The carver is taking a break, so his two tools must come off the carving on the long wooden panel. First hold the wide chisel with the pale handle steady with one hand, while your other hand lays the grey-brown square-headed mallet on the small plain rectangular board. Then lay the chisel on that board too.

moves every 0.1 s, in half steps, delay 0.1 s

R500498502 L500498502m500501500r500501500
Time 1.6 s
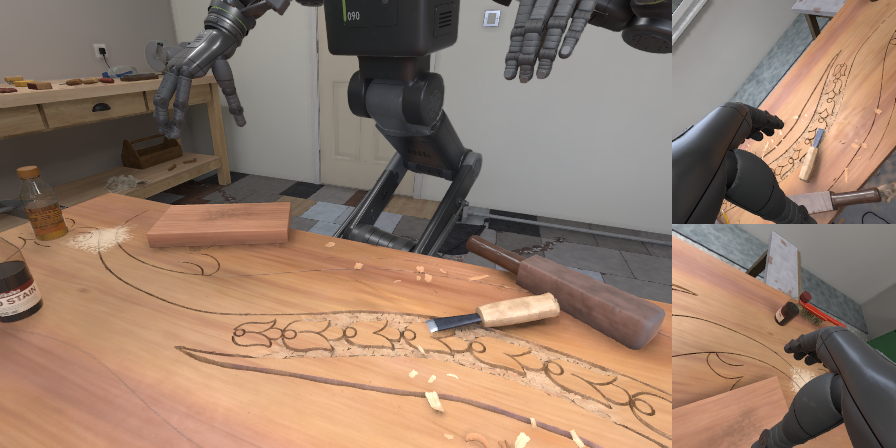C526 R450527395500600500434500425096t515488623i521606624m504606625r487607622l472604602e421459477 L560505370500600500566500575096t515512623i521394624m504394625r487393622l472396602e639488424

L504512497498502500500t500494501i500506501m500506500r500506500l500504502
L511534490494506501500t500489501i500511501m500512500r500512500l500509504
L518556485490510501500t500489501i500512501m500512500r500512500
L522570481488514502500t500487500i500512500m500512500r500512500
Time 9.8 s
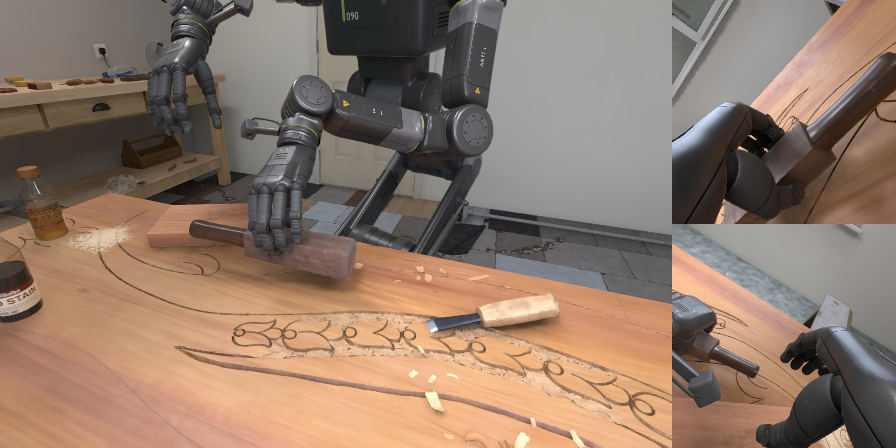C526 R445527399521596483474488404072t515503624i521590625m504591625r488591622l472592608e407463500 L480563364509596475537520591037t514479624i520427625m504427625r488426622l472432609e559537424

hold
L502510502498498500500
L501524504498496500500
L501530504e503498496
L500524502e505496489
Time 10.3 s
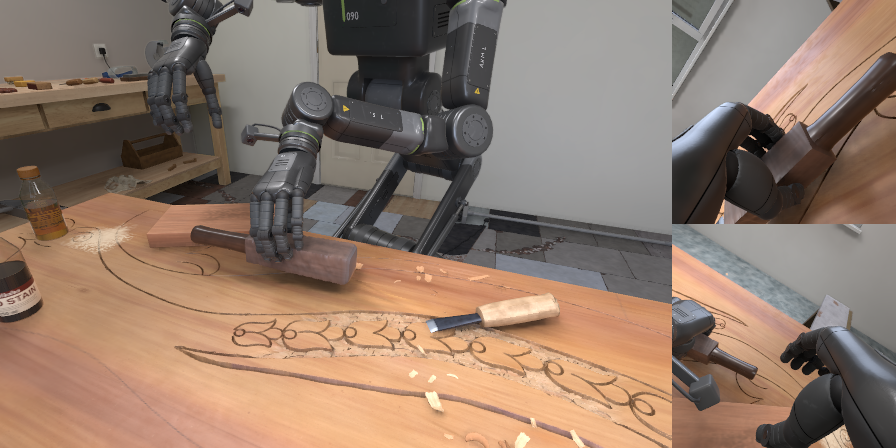C526 R445527399521596483474488404072t515503624i521590625m504591625r488591622l472592608e407463500 L480565364509596475536521591037t514479624i520427625m504427625r488426622l472432609e559537425

L502518500e505496489
L500512502e503496490
L502504502500500498500e501496492
Le500500498
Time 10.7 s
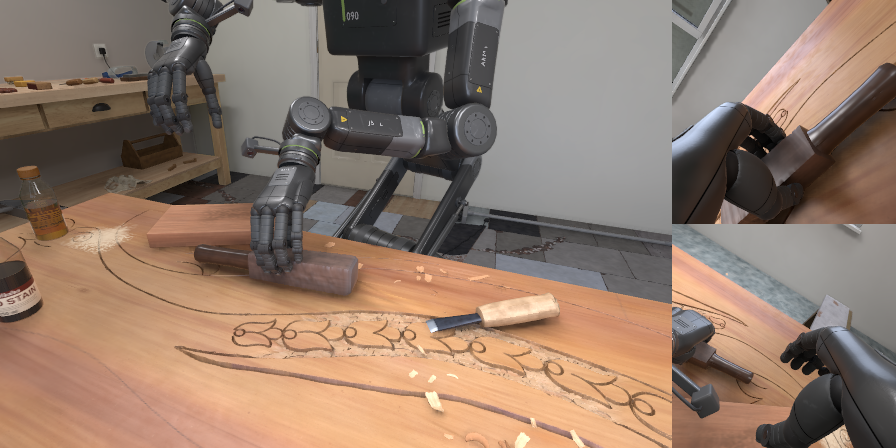C526 R445527399521596483474488404072t515503624i521590625m504591625r488591622l472592608e407463500 L479571364509596474535521591036t513478624i520427625m504427625r488427622l472432609e560536423

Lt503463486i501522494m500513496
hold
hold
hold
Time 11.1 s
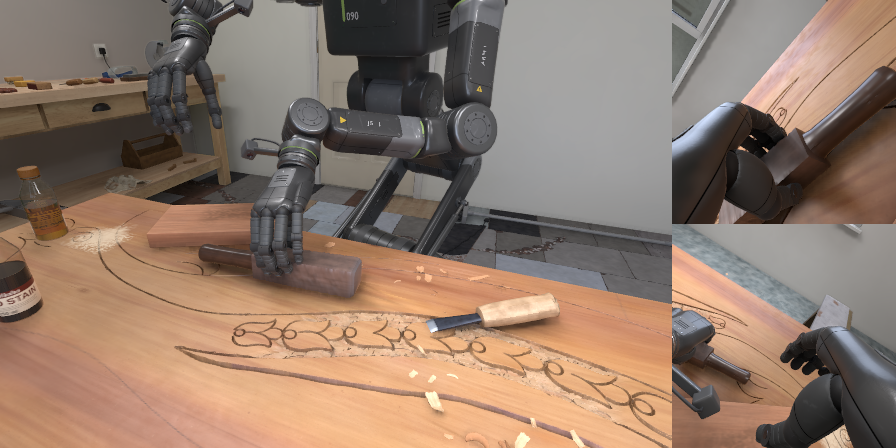C526 R445527399521596483474488404072t515503624i521590625m504591625r488591622l472592608e407463500 L480571364510596474535521591036t513478624i522427625m504427626r488426622l472432609e560536422

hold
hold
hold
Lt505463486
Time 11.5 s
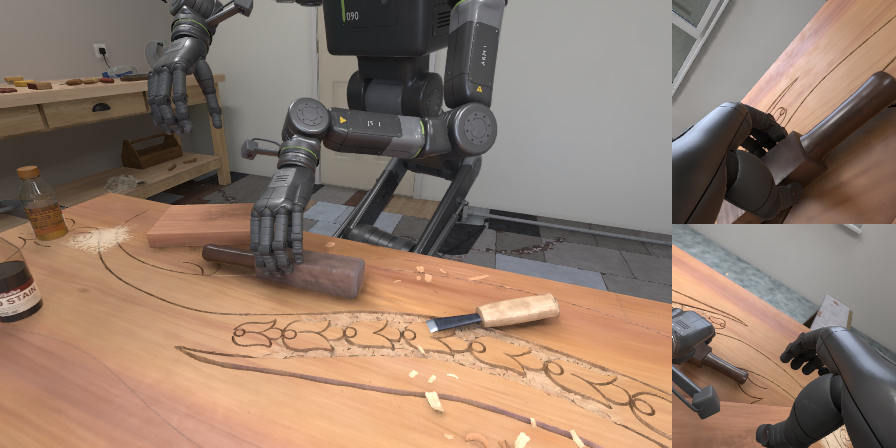C526 R445527399521596483474488404072t515503624i521590625m504591625r488591622l472592608e407463500 L480571364510596475535520591036t513478624i523427625m504427626r488426622l472432609e560536422

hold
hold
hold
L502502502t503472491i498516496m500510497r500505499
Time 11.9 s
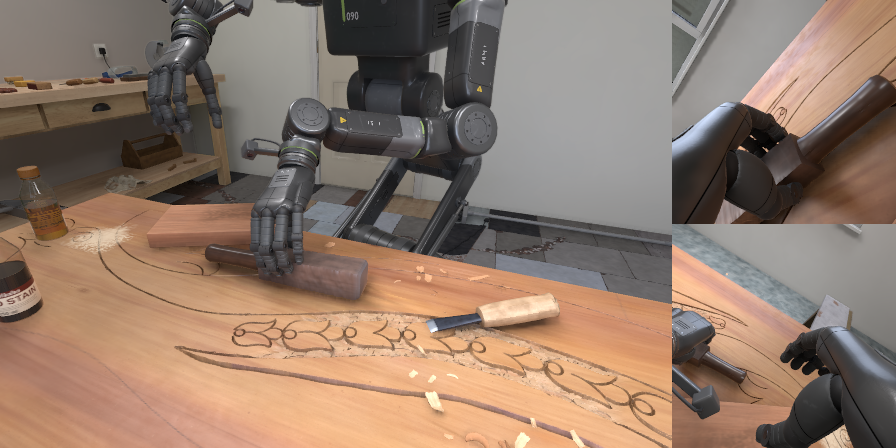C526 R445527399521596483474488404072t515503624i521590625m504591625r488591622l472592608e407463500 L480571364510596474536521591036t513478624i523427625m504427626r488426622l472432609e560536422

Lt501490498i499506499m500503499r500502500
Lt500501500i500499500m500499500r500499500l500499500
Lt500501500i501499500m500499500r500499500
Lt500502500i501499500m500499500r500498500l500498500
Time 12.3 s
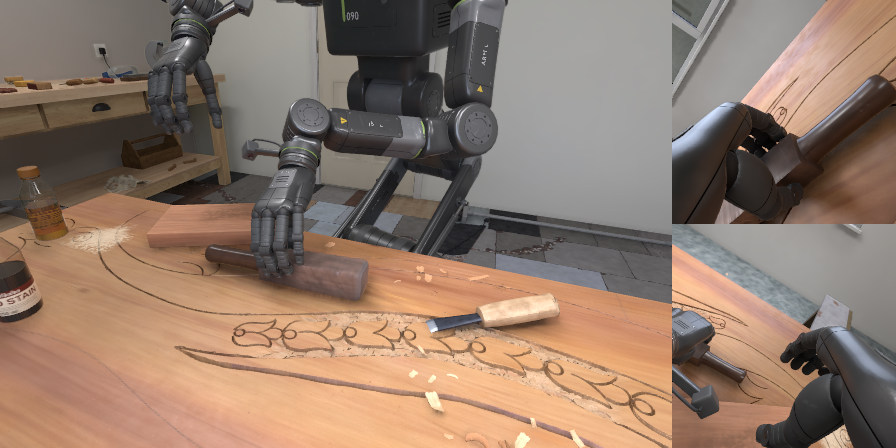C526 R445527399521596483474488404072t515503624i521590625m504591625r488591622l472592608e407463500 L480572364510596475536520591039t513479624i522426626m504425626r488424622l472431609e560536422

Lt500502500i500498500m500498500r500498500l500497500
Lt501506500i500495500m500495500r500495500l500492500
Lt501511500i499489500m500489499r500490499l501486500
Lt501509500i499492500m500492499r500492499l501489500
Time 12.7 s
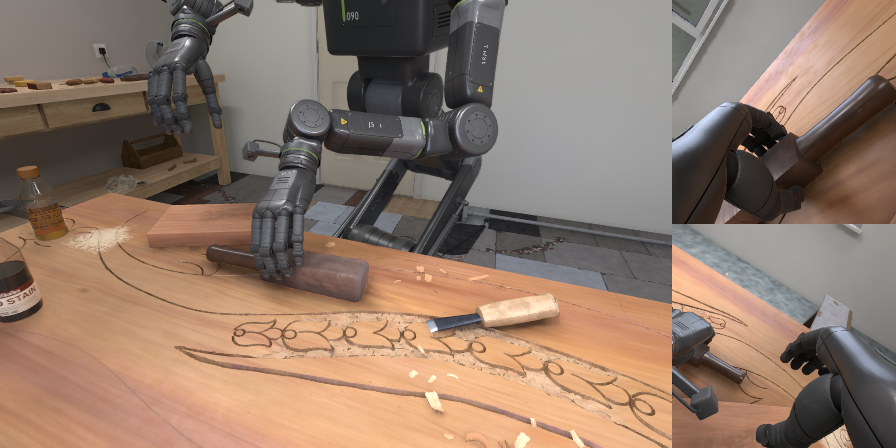C526 R445527399521596483474488404072t515503624i521590625m504591625r488591622l472592608e407463500 L480572364510596475535521591047t513483624i523422626m504421626r488420622l472425610e560536422

Lt501505500i499497499m500497499r500497500
Li499501500m500501500r500501500l500496500
hold
Lr500501500
L500498500
L500494500
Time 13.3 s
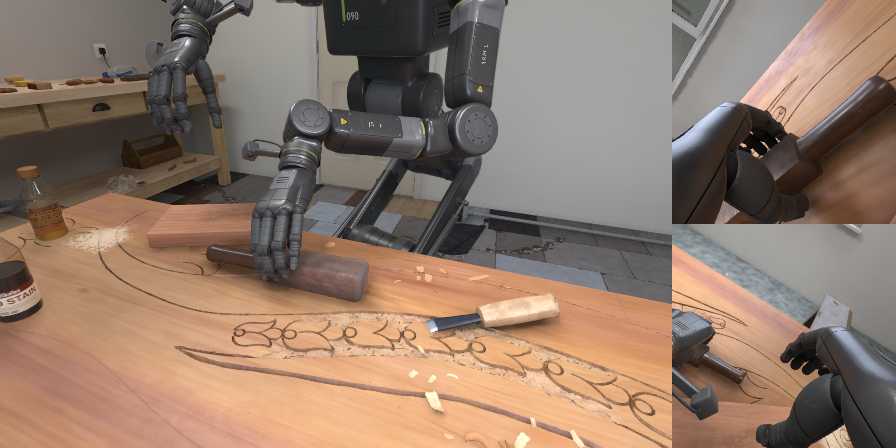C526 R445527399521596483474488404072t515503624i521590625m504591625r488591622l472592608e407463500 L480572364510596474535521591059t515490624i521417626m504416625r488416622l472414610e560536422

L502474500t500499500
R504500499 L508450499500498502500
R518510485 L525432493502496502500
R536524469498500500500 L544428484504492501500
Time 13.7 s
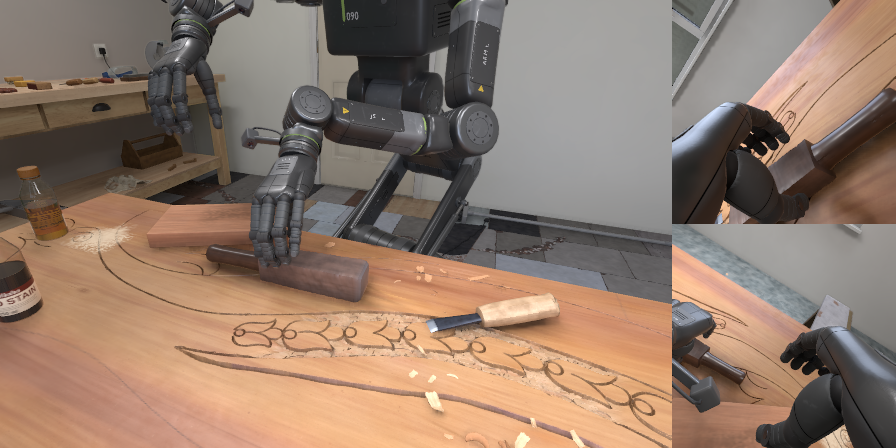C526 R446528399521596483474488404072t515503624i521590625m504591625r488591622l472592608e408463499 L481565364509596475534521592058t515490624i521417626m504416625r488416622l472414610e560536422

R550536453498500498500 L571444472508488503500e540492479
R559544446 L590468466511486505500e560492482
R565548441498500498500 L602484462511486505500e569492489
R567548441498500498500 L604490462509484507500e570492495
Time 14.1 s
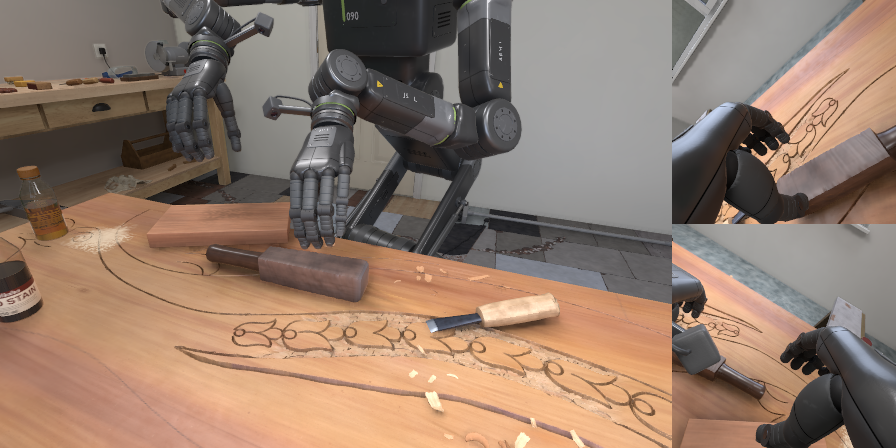C526 R457536388522596482474488404072t515503624i521590625m504591625r488591622l472592608e413470488 L497555358508598482526516595058t515490624i521417626m504416625r488416622l472414610e569534418

R565546441498500498500 L602496464509484507500
R567546441498500498500 L602496462511484507500
R567542441498500498500 L604496462511484507500
R563534443496500499500 L602498462509484507500
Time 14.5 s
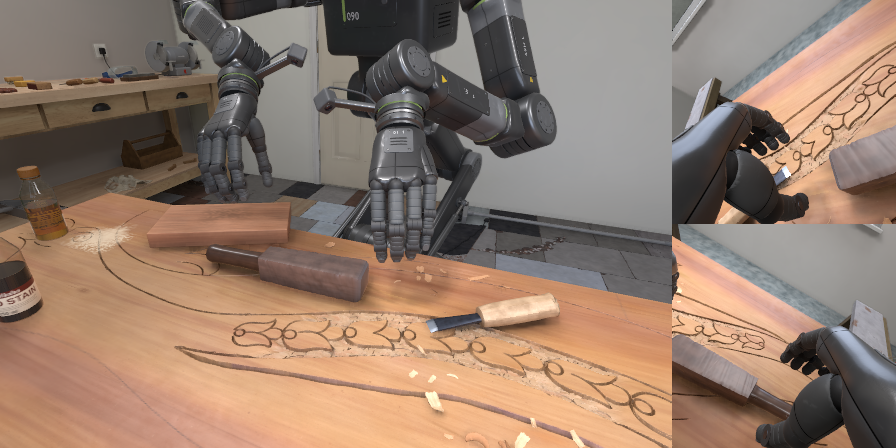C526 R472547375523595481474488404072t515503624i521590625m504591625r488591622l472592608e426480474 L519555350505599490514509599058t515490624i521417626m504416625r488416622l472414610e584532418

R554528451496500499500 L600498465509484507500
R543528460e561542472 L595498467509484507500
R531530472498500498500e553552487 L583504471507486505500
R520532483e544548494 L570512477506490503500
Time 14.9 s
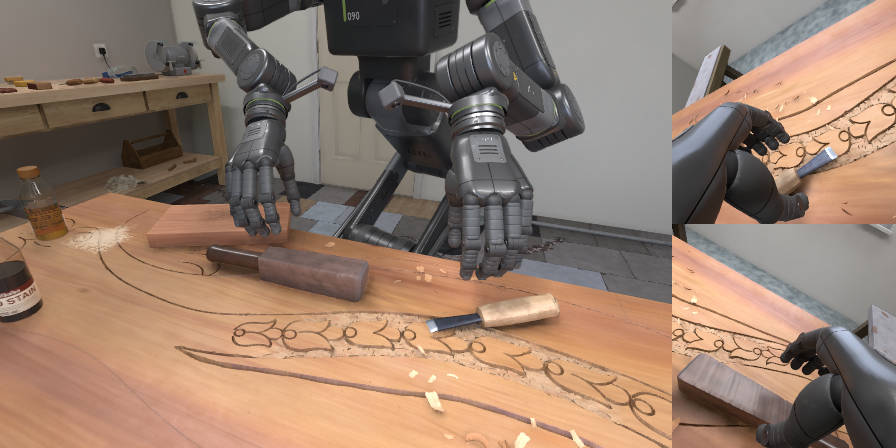C526 R483554364524595480474487404072t515503624i521590625m504591625r488591622l472592608e440488465 L541555342500600498501502600058t515490624i521417626m504416625r488416622l472414610e597529419

R509520493e526528497 L552520483504494503500
L537526489502496502500
L520518495
R498496502500502500500
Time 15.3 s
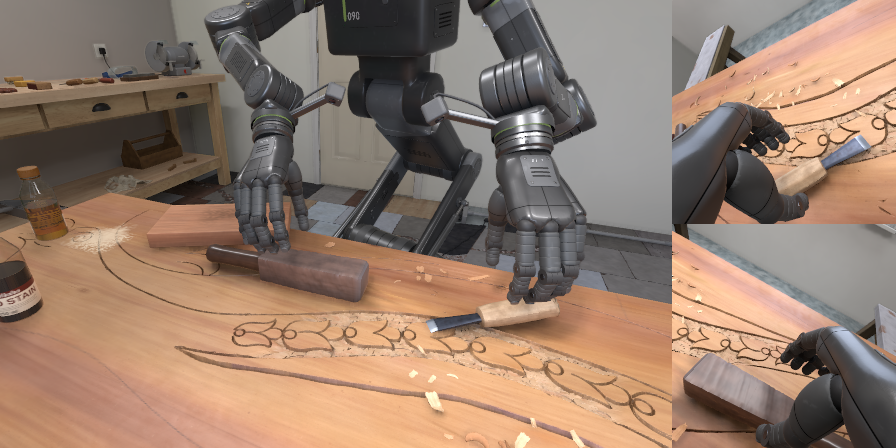C526 R485558362525595480474486404072t515503624i521590625m504591625r488591622l472592608e446494465 L551560338498600501497499600058t515490624i521417626m504416625r488416622l472414610e602527421

hold
hold
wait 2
L498496502
L496496503
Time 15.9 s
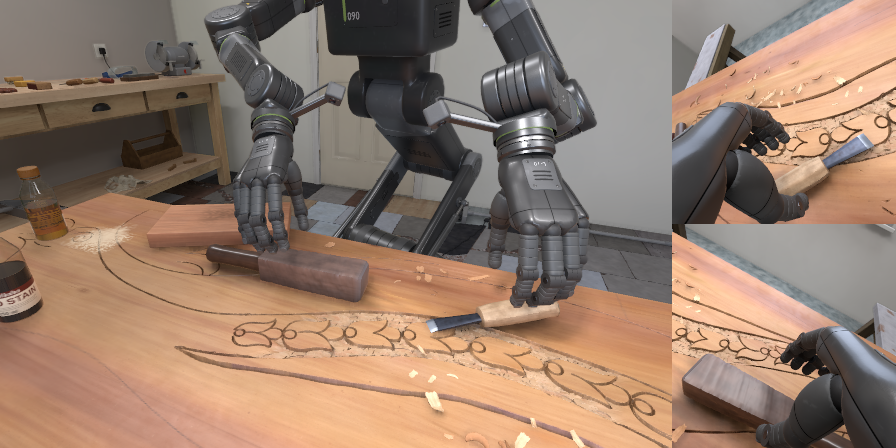C526 R485558362525595480473486405072t515503624i521590625m504591625r488591622l472592608e446494464 L551560338498600501497499600058t515490624i521417626m504416625r488416622l472414610e603527421

hold
hold
hold
R516500498500504498500t500505500i500495500m500495500r500495500l500495501e518516498 L498516502t500495500i500505500m500505500r500505500l500503500
R529508492499508496500e534532498 L498536500498500500500
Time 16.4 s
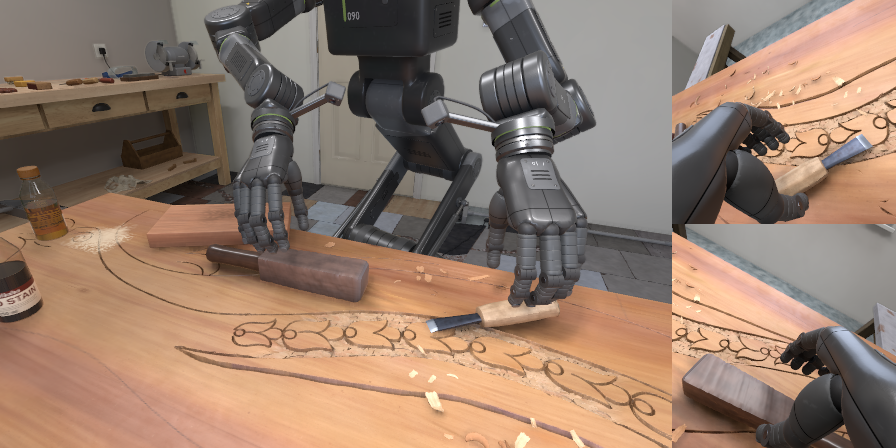C526 R485558362525595480473486405072t515503624i521590625m504591625r488591622l472592608e446494464 L551560338498600501497499600058t515490624i521417626m504416625r488416622l472414610e602527421

R526526495m500495500r500495500e538534497 L500544502t500499500i500500499m500501500l500504499
R510542499t500505500i500498500m500499500e534526500 L500540502t501490499i500504499m500502499l500503499
R502544502498502500500t501513500i500493500m500497500 L498534502t500499500i500501500m500501500l500500499
R500542502t500502500i500498500m500499500 L498526502t501493500i500505500m500503500l500501500
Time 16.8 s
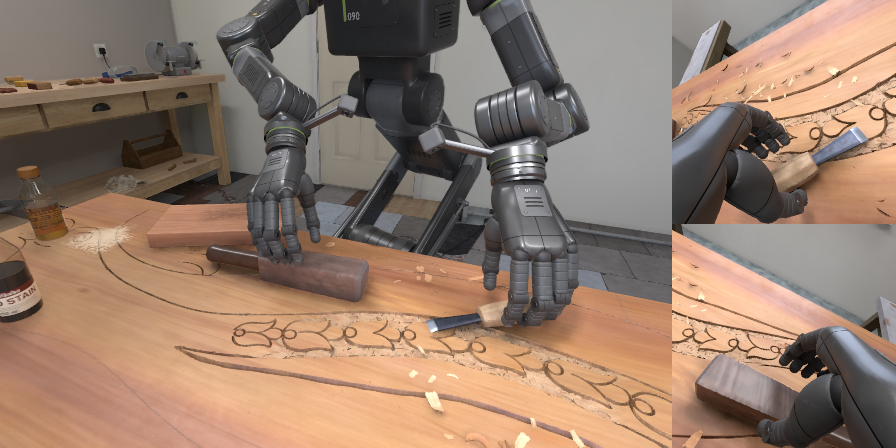C526 R489564361526594479470487406062t515508624i521585625m504586625r488586622l472587609e453500464 L550569338498600500497500600051t515485624i521420625m504420625r488421622l473419609e601529424

R500532502t500497500i500501500 L500512502t500503501i500500501m500501501
R498522502 Li500499500
R500510502
Lt500502500
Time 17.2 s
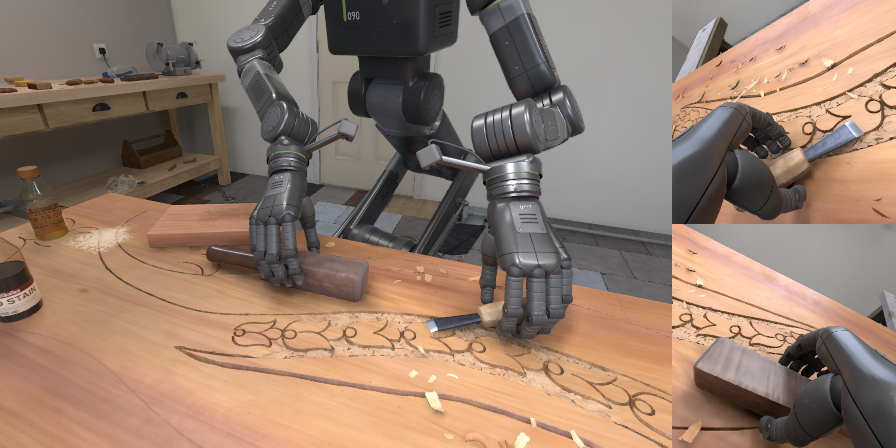C526 R489571361525594478469487406059t515510625i521584625m504584625r488585622l472587609e457504464 L550573338498600500497500600046t515483625i521423626m504422626r488421622l473419609e600530425

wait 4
R498496502
hold
hold
hold
Rt500505500i500494500m500494500r500494500l500493500 Lt500494500i500505500m500506500r500506500l500506500
Rt500511500i500489500m500489500r500489500l500488500 Lt500488500i500511500m500512500r500511500l500512500
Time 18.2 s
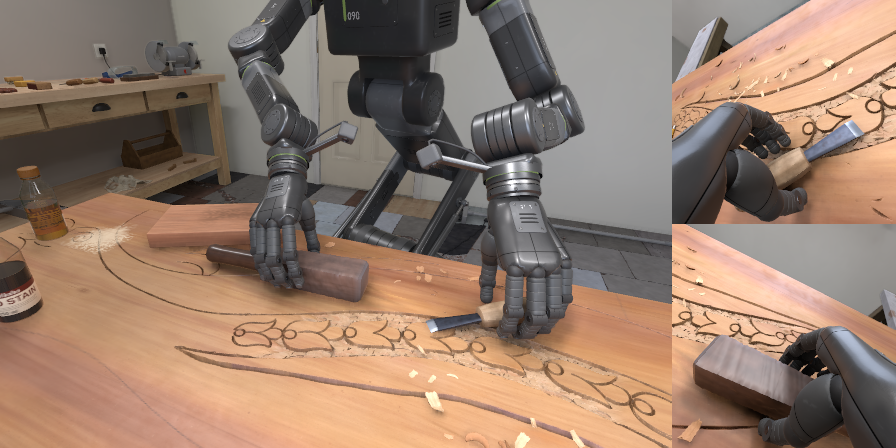C526 R489572361525594478469486406061t515509625i521585625m504585625r488585622l472587609e457504464 L550573338498600500497500600048t515485625i521422625m504422626r488421622l473420609e600530425

Rt500511500i500488500m500488500r500488500l500487500 Lt500488500i500512500m500513500r500512500l500512500
Rt500511500i500488500m500488500r500488500l500488500 Lt500488500i500512500m500512500r500512500l500512500
Rt500510500i500501500m500496500r500493500l500494500 Lt500500499i500505500m500506500r500505500l500505500
Rt500505499i500497499m500499499r500499500l500498500 Lt500494498i500502499m500502498r500505500l500504500
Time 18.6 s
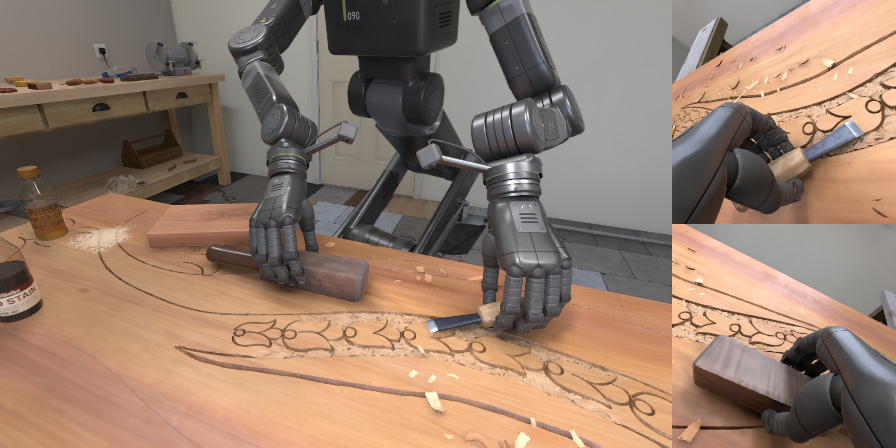C526 R489572361525594478469486406041t515518625i521575626m504574626r488573622l472573609e457504464 L550573338498600500497500600027t515475625i521433626m504433626r488433622l472433609e600530425

Rt501517496i500492498m500498498r500498499 Lt501481494i499506497m500503497r500502499
Rt502527492i499484497m500493497r500496499l501499500 Lt503469490i499511496m501505497r500504499
Rt502529491i499484496m500492497 Lt502469489i499514496m501507497r500504499
Rt502530491i499482496m500490498 Lt502472490i500516496m501509497
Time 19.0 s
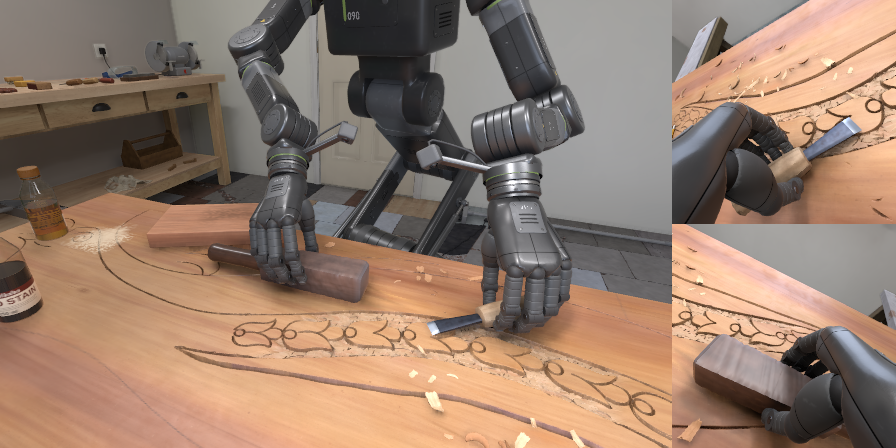C526 R489572361525594478469487406039t516520624i521574625m504573625r487572622l472572609e457504464 L550573338498600500497500600025t516473624i521433625m504434625r487436622l472436609e600530425

Lt501472490i500516495r501505498
Rt501529491l500499500 Lt500473490
Rt501530491i500482496r501496499
R496486503t502537487i500478494m501489496r501495499l499498500
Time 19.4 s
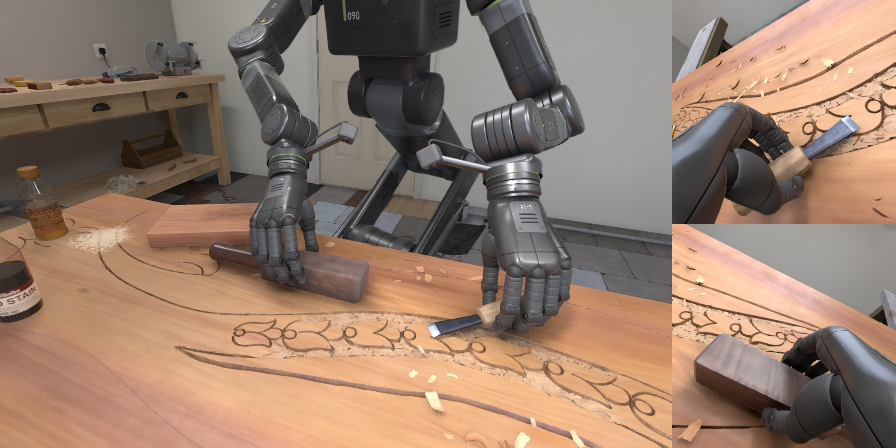C526 R489572361525594478469486406038t516520624i520574625m504572625r487571622l473571609e457504464 L550573338498600500497500600024t517473624i521433625m504434625r488436621l472437609e600530425

R494464503500498500500t502538486i500477494m501488496
R482442502500494498500t502540485i500476494m501487496l500498500
R462426505500490498500l501498500
R437434510500484500500e435460513
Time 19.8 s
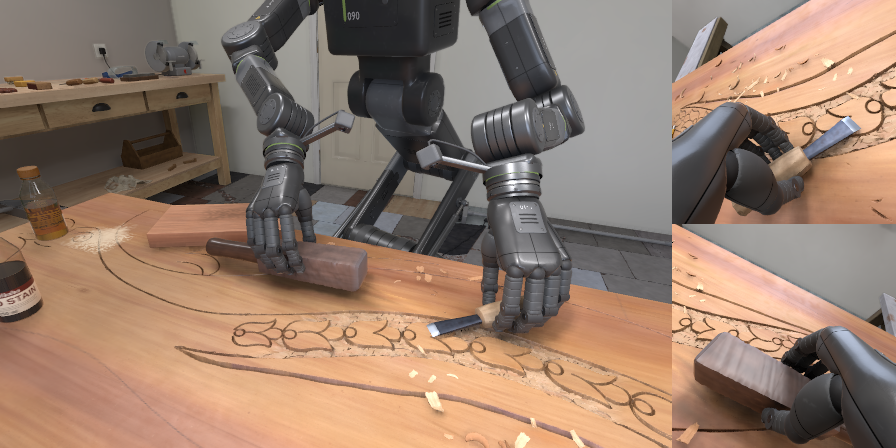C526 R487566361526594479471487405038t516520624i521573625m504572625r488571622l472570609e452501465 L550573338498600500497500600024t517473624i521433625m504434625r488436621l472437609e600530425

R418448517500476500500e434460519
R407466530500472500500e431464527
R412472548498472500500e427470542
R426480566498476500500e427484556
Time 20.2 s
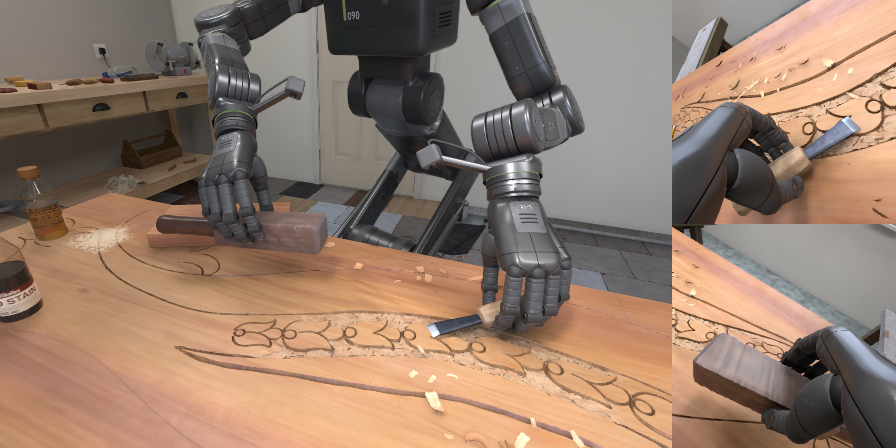C526 R471556365529594484486487402038t516519625i521573626m504572625r488571622l472570609e438493469 L550573338498600500497500600024t517473624i521433625m504434625r488436621l472437609e600530425

R440486583500480500500e428492568
R454492593500482500500e433496575 Lt499472489r500504499
R460492598500484500500e440494581
R471492599500488498500e448494579
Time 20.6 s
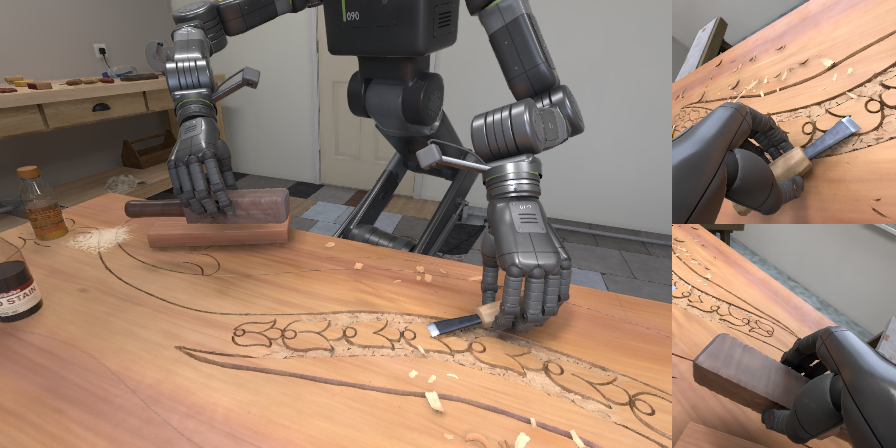C526 R458554381531594488502486401038t516519625i521573626m504572625r488571622l472570609e422490484 L550573338498600500497500600024t517473624i521433625m504434625r488436621l472437609e601530425

R480494595
R490498590502498500500
R498500579502502500500
R504506564
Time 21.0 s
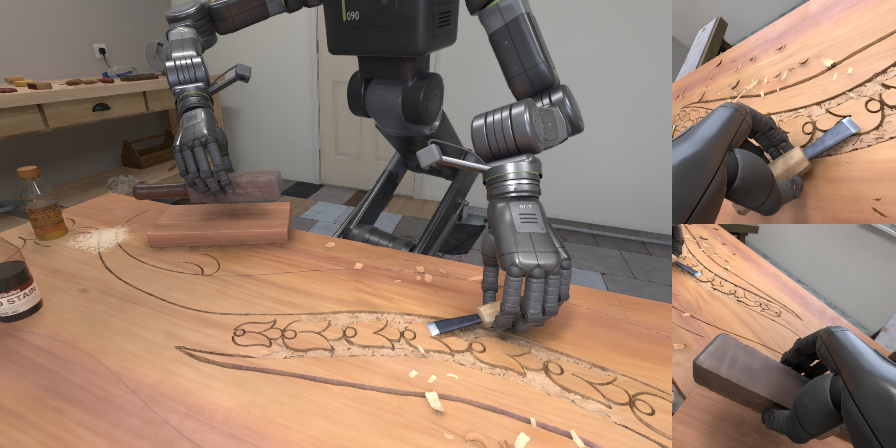C526 R453554401532594489507486401038t516519625i521573626m504572625r488571622l472570609e412489502 L550573338498600500497500600024t516473624i521433625m504434625r487436622l472437609e601530425

R505512550500504500500
R502510532 Lt499472490
Rt501541484
hold
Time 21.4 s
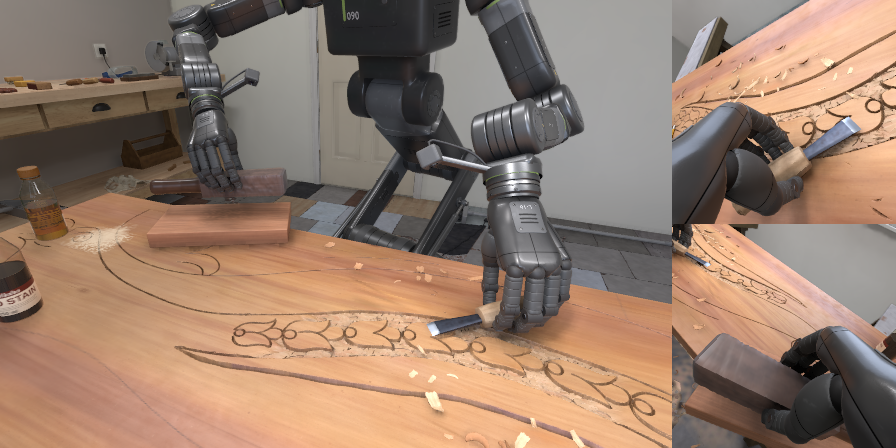C526 R453557412532594489504487401038t516519625i521573626m504571625r488570622l472570609e409490511 L550573338498600500497500600024t516473624i521433625m504434625r487436622l472437609e600530425

hold
hold
hold
R500508502500498502500
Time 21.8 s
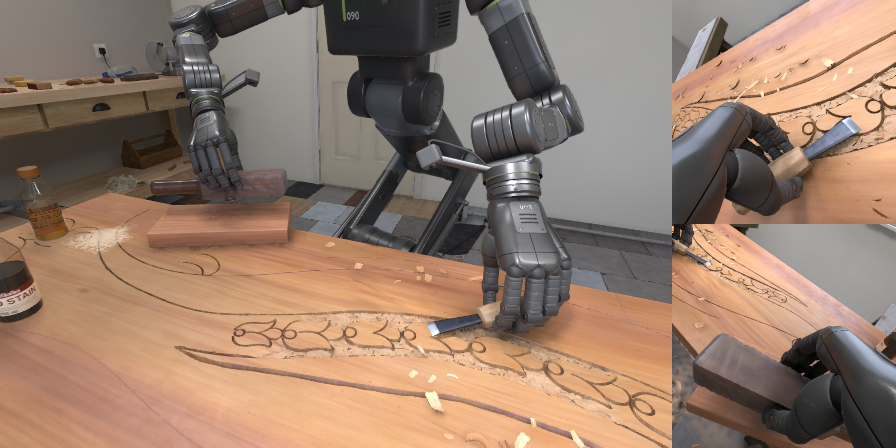C526 R453557412532594489504487401038t516519625i521573626m504572625r488571622l472570609e409490511 L550573338498600500497500600024t516473624i521433625m504434625r487436622l472437609e600530425

R500522502500496502500
R501528504
R499524504500498500500
R500518502
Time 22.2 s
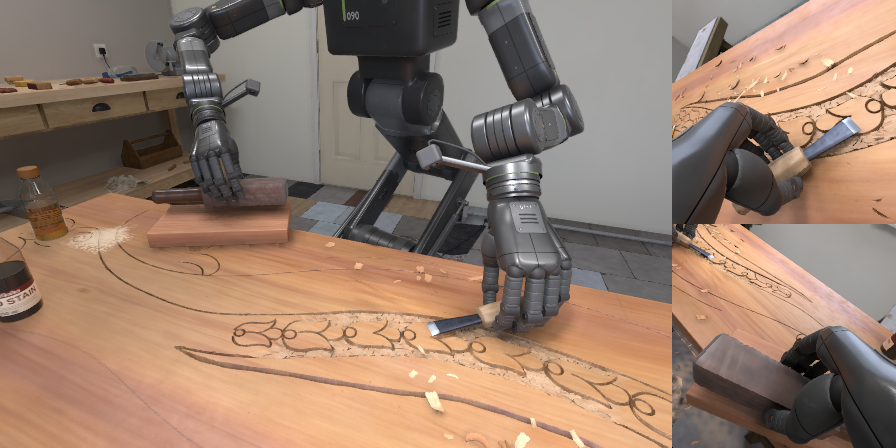C526 R454562412532594490506487401038t516519625i521573626m504572625r488571622l472570609e410492510 L550573338498600500497500600024t516473624i521433625m504434625r487436622l472437609e600530425

R500510500
R500504502
hold
R499498504 Lt498472490r501505498
hold
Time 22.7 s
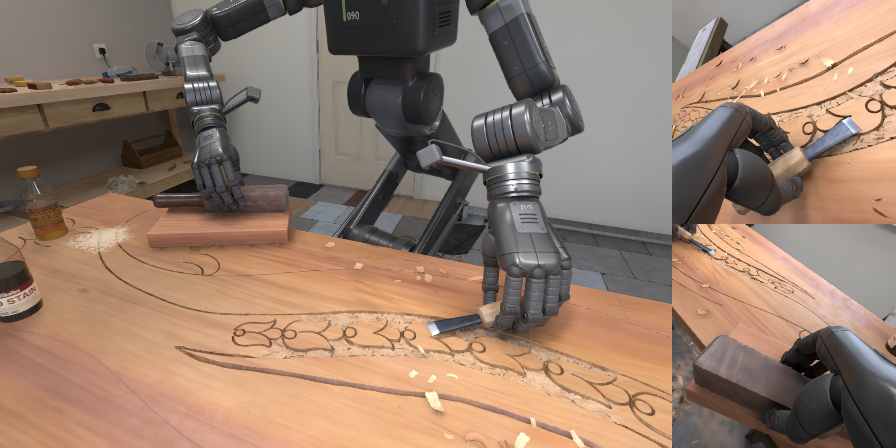C526 R454565412532594490507487401038t516520625i521573626m504572625r488571622l473570609e411493509 L550573338498600500497500600024t516473624i521433625m504434625r487436622l472437609e600530425

R499502504t500531491i499482496m500491498r500496499
Rt500511498i500494499m500497499r500499500l500499500
Rt500499500i500501500m500501500r500501500l500501500
Rt500499500m500501500r500501500l500502500
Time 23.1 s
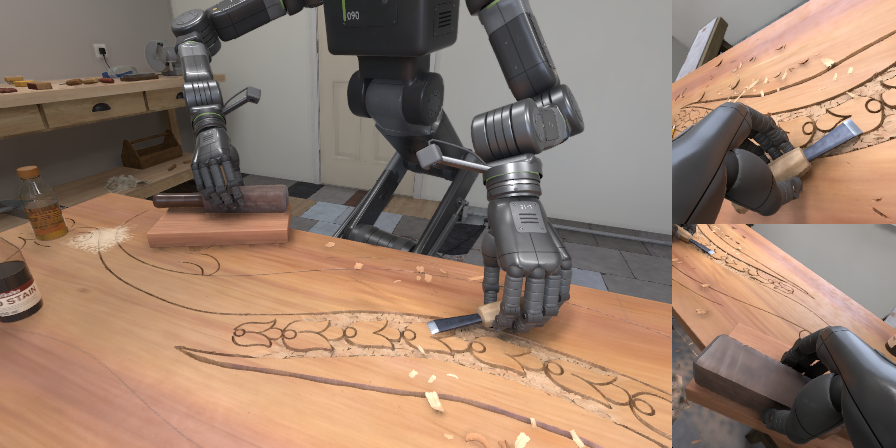C526 R454565412532594490507487401039t516519625i521574626m504572626r488571622l473570609e411493509 L550573338498600500497500600025t515473624i521434625m504434625r488436621l472437609e600530425

Rt500499500i500502500m500502500r500502500l500503500
Rt500498500i500502500m500502500r500503500l500503500
Rt500494500i500505500m500505500r500506500l500507500
Rt499491499i500509499m500510499r500510500l500511500
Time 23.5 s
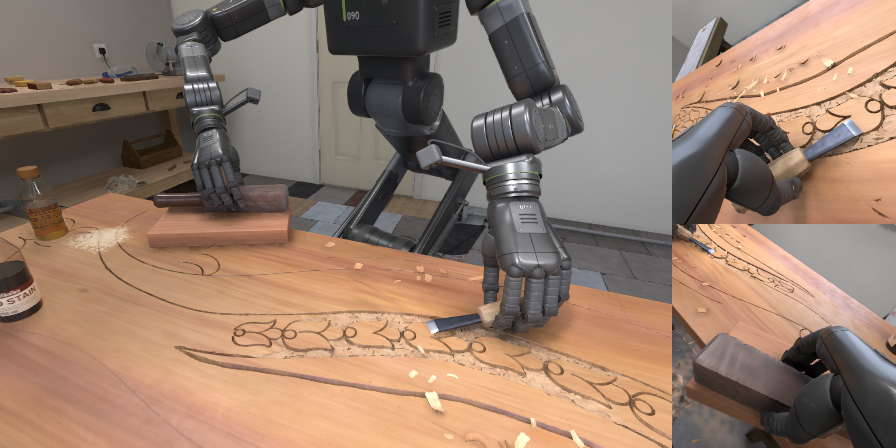C526 R453565412532594490507487401044t516517625i521576626m504575626r488573622l473573609e411493509 L550573338498600500497500600025t515473624i521434625m504434625r488435622l472437609e600530425

Rt499494500i500506500m500507500l500508500
Rt499498500i500502500l500506500
Ri500499500
Rt500502500
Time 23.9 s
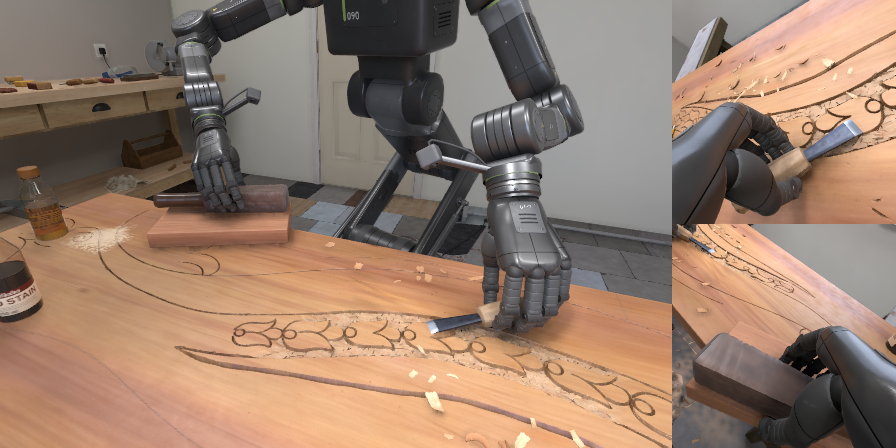C526 R453565412532594490507487401059t515509624i521584626m504583625r488582622l473583610e411493509 L550573338498600500497500600025t515473624i521434625m504434625r488435622l472437609e600530425

hold
Lt500472490m500508497
hold
R500492500
R500472500
R498448502
R489430509501502504500
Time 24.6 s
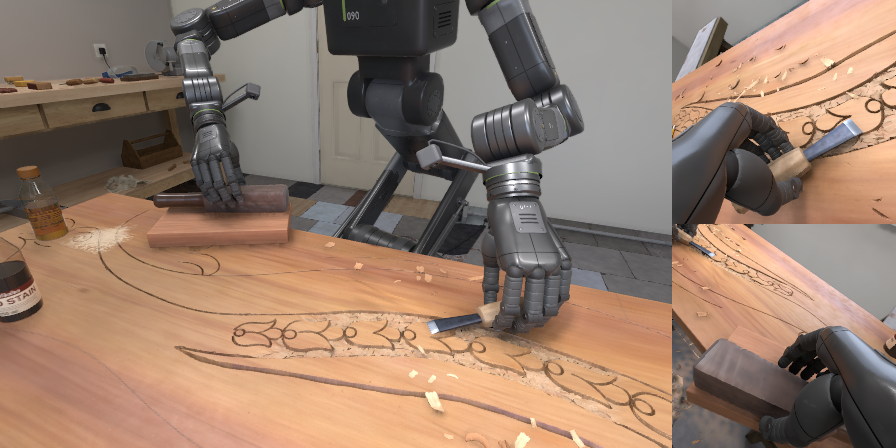C526 R453562412532594490507487401056t515511624i521582625m504583626r488583622l473585610e411492509 L550573338498600500497500600025t515473624i521434625m504434625r488436621l472437609e600530425

R481422521501504506500
R461430539503508508500
R443444554504514512500 L500492502
R432460563506518515500 L496472503
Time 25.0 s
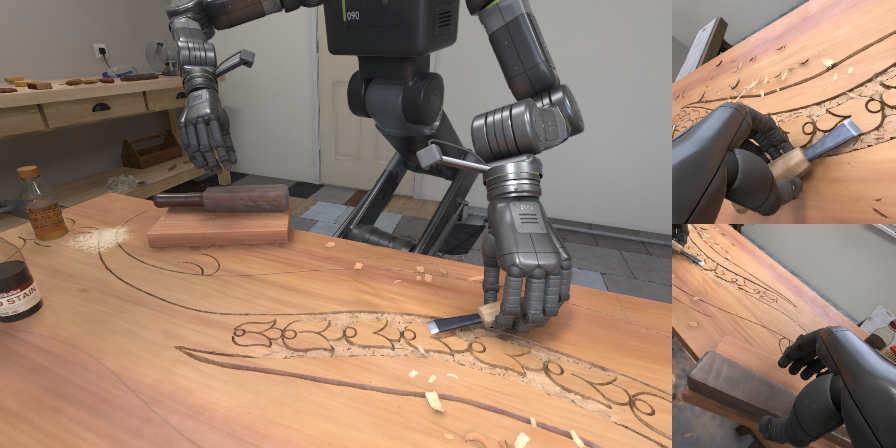C526 R447547418527596490503489401056t515511624i521582625m504583626r488583622l473585610e406485516 L550573338498600500497500600025t515473624i521434625m504434625r488436621l472437609e600530425

R430472566506518515500 L491448507e506490485
R430480568508518515500 L474432516
R428482566508518515500 L455430526
R428486564508518515500 L431444539500502500500
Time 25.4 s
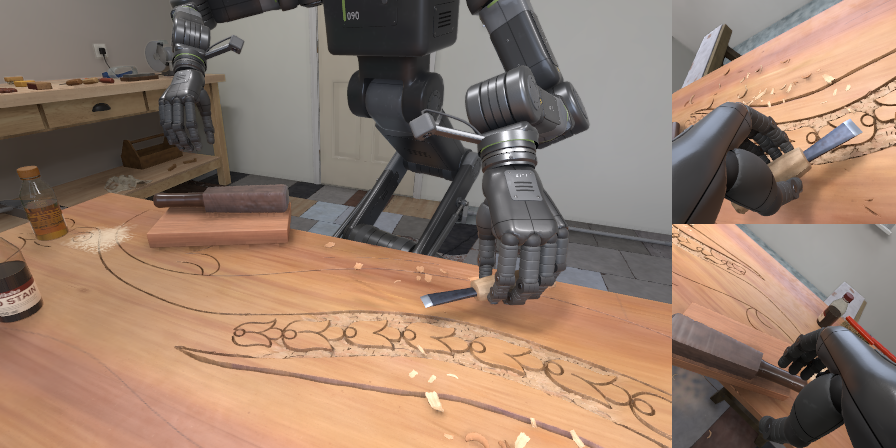C526 R431541432514599492490493401056t515511624i521582625m504583626r488583622l473585610e404479532 L546562340498600500497500600025t515473624i521434625m504434625r488436621l472437609e601529422

R431490561510518513500 L414466550t501472490
R443494554509516511500e502476544 L408482552500502498500
R450496547507514509500 L406488553
R459496538507512507500 L406492553500502500500
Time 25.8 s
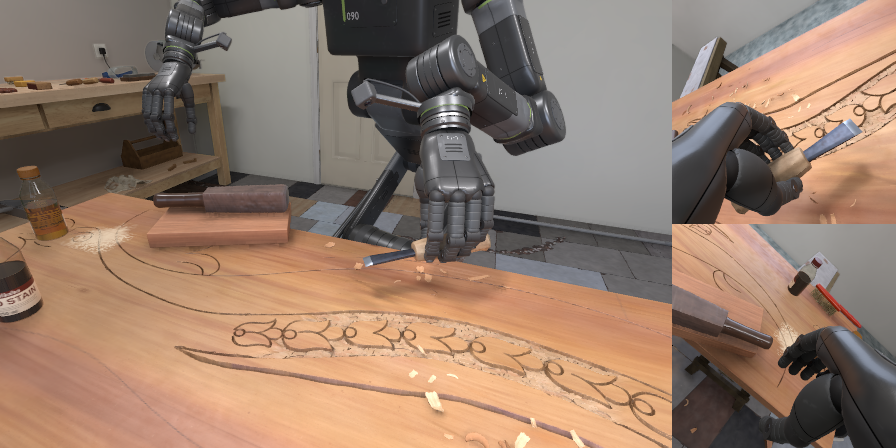C526 R417540445504600497477498403056t515511624i521582625m504583626r488583622l473585610e404474544 L528556351499600499498501600025t515473624i521434625m504434625r488436621l472437609e591532421

R468498530505508507500 L406494553
R482498516503504506500 L404496555502504502500e430512503
R495498507 L404498555e428508503
L406498553500502500500e424506508
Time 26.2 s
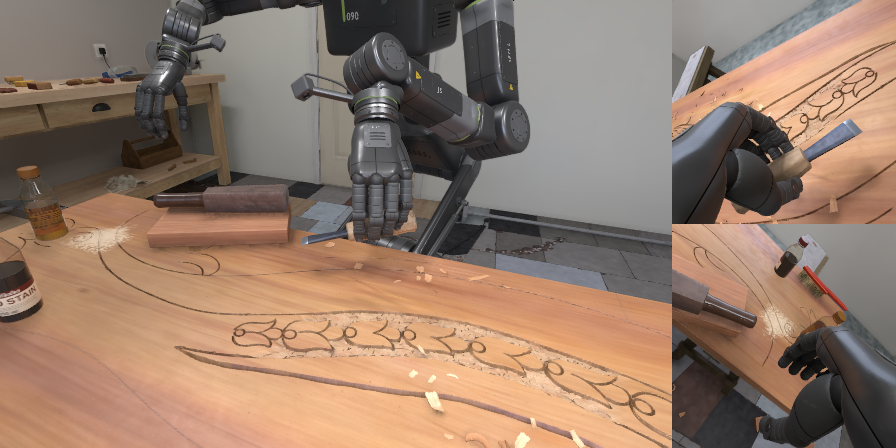C526 R410540450500600500472500404056t515511624i521582625m504583626r488583622l473585610e405472549 L507555362498600500500500600025t515473624i521434625m504434625r488436621l472437609e575536421

L404498555500502500500e421504512
L406498555e423500514
L406498555500502502500
L406498553
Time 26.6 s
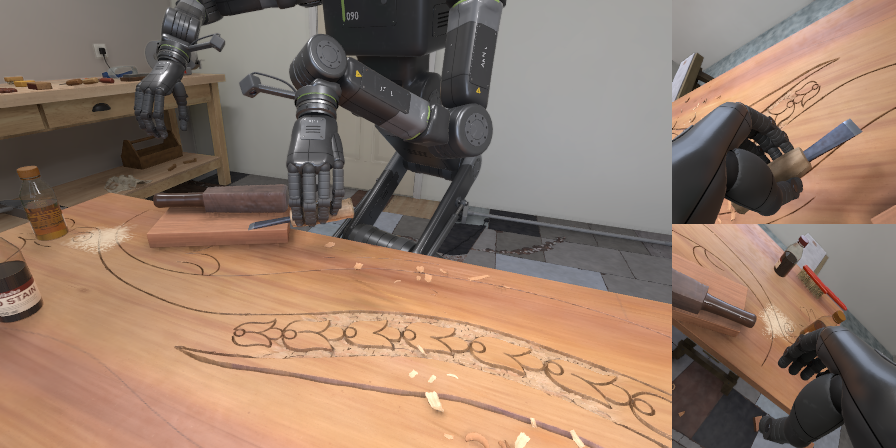C526 R410540450500600500472500404056t515511624i521582625m504583626r488583622l473585610e405472549 L486555374499600500501500600025t515473624i521434625m504434625r488436621l472437609e559536424

L406498553500502500500
L410498552500504500500
L416498549e434480505
L423500544500502502500e446474485
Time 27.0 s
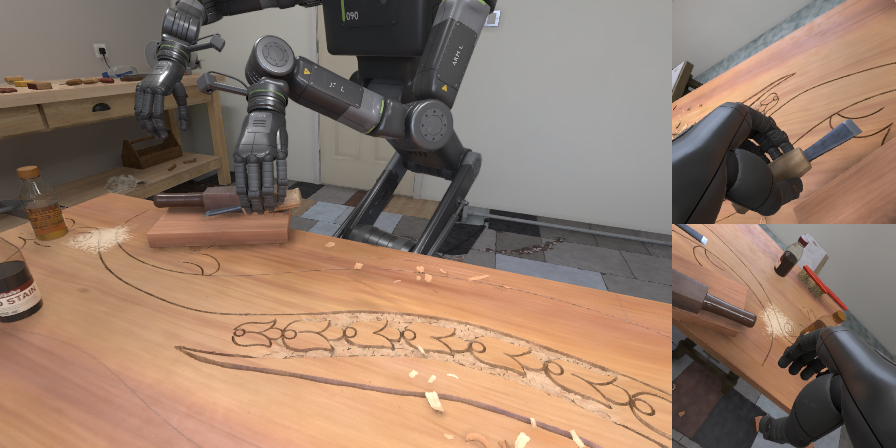C526 R410540450500600500472500404056t515511624i521582625m504583626r488583622l473585610e405472549 L468556384499600500503500600025t515473624i521434625m504434625r488436621l472437609e542534428

L434504537e455470478
L448508531e463472481
L463508523e472478486
L481506513e485488492
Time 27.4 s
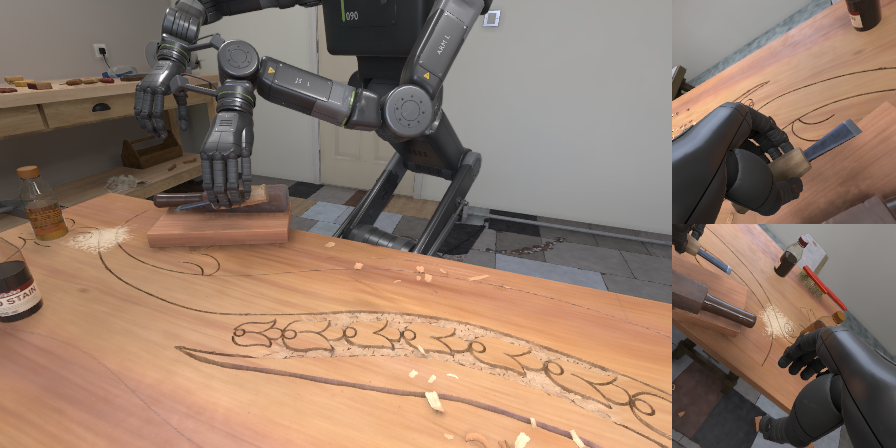C526 R410540450500600500472500404056t515511624i521582625m504583626r488583622l473585610e405472549 L452557393499600500504500600025t515473624i521434625m504434625r488436621l472437609e531529425

Le494496499
L502496500
hold
hold
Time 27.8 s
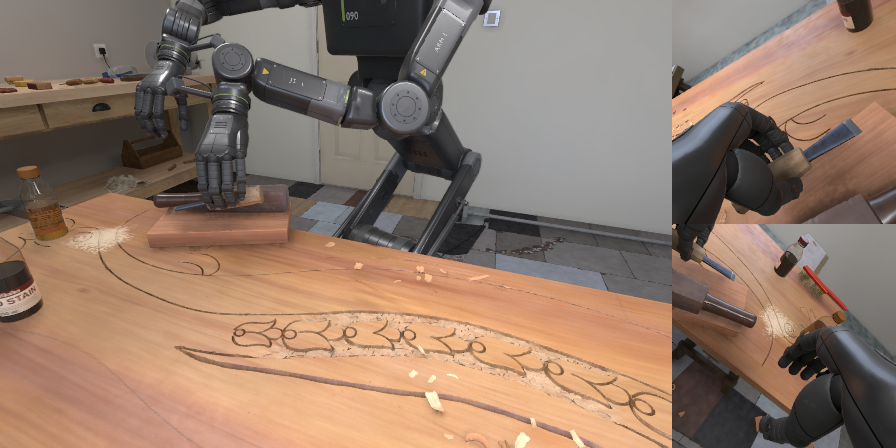C526 R410540450500600500472500404056t515511624i521582625m504583626r488583622l473585610e405472549 L450558394498600500504500600025t515473624i521434625m504434625r488436621l472437609e530527424

hold
R504498499 L504498499
L506498497
R504498499
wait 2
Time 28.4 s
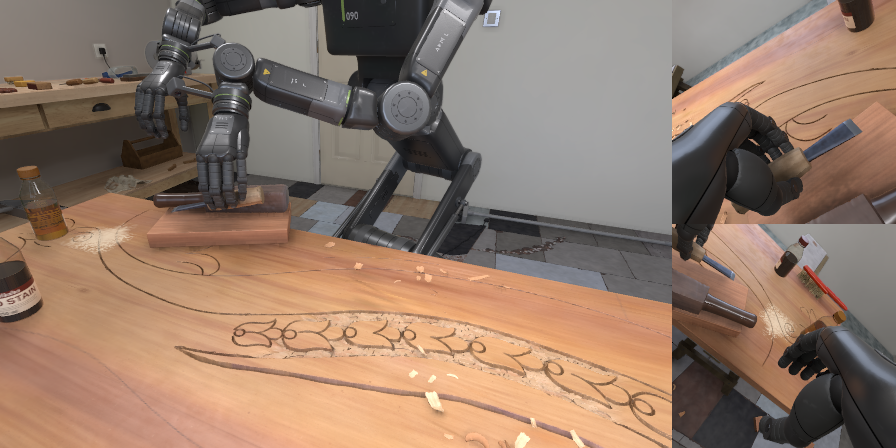C526 R411540450500600500472500404056t515511624i521582625m504583626r488583622l473585610e405472549 L451558394498600500504500600025t515473624i521434625m504434625r488436621l472437609e530527424

L500512502e501498490
L500524502500502500500e504496483
L500528500e505498489
L500524500
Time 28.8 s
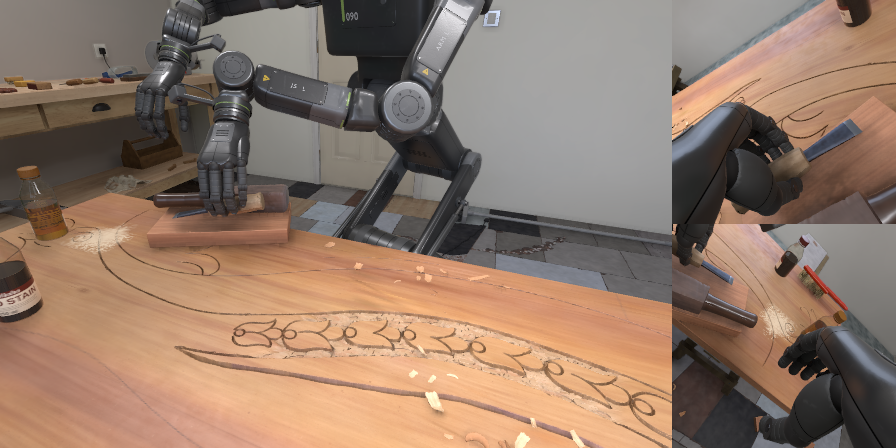C526 R411540450500600500472500404056t515511624i521582625m504583626r488583622l473585610e405472549 L450562394499600500504500600025t515473624i521434625m504434625r488436621l472437609e531527422

L502518500
L502512500
L502504500
Lt502472490
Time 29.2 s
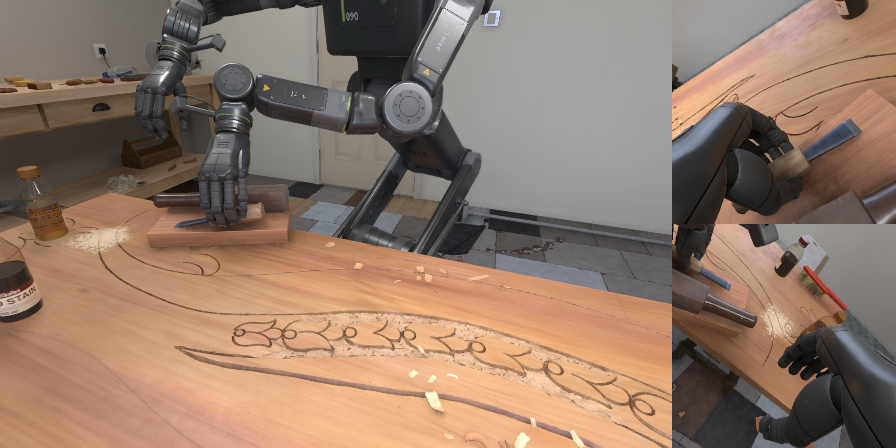C526 R411540450500600500472500404056t515511624i521582625m504583626r488583622l473585610e405472549 L450566394498600500505500600025t515473624i521434625m504434625r488436621l472437609e531527422

hold
hold
L502500500t500485496i500508498m500504499r500502499
Lt499500500i500501500m500500501r500499500
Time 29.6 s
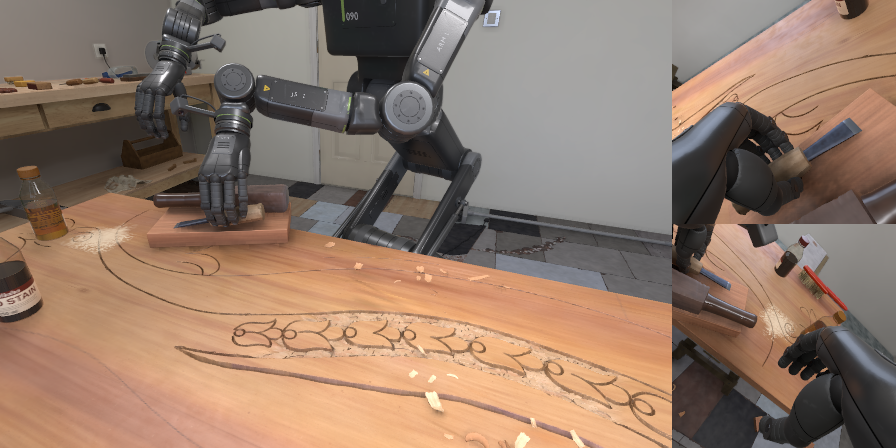C526 R411540450500600500472500404056t515511624i521582625m504583626r488583622l473585610e405472549 L450566394498600500505500600025t516473624i521434625m504434625r488436621l472437609e531528422

Lt500501500i500499500m500499500l500499500
Lt500501500i500498500m500498500r500498500l500498500
Lt500501500i500498500m500498500r500498500l500497500
Lt500502500i500497500m500497500r500497500l500496500
Lt500509500i500492500m500492500r500490500l500488500
